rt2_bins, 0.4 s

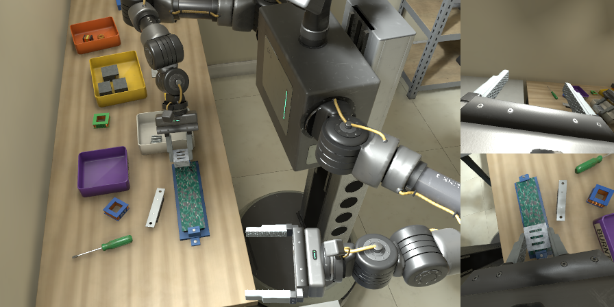R 400 14 103, 6 53 -84, 99 -11 0, 41. L 333 479 327, 96 -28 -7, -28 -96 -1, 110. Base. Camera 453 827 1049, -15 -63 -76, -97 24 -1

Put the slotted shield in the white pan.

0 143 58 132 127 129 111 183 128 128 128 128 128 128 0 128 128 128
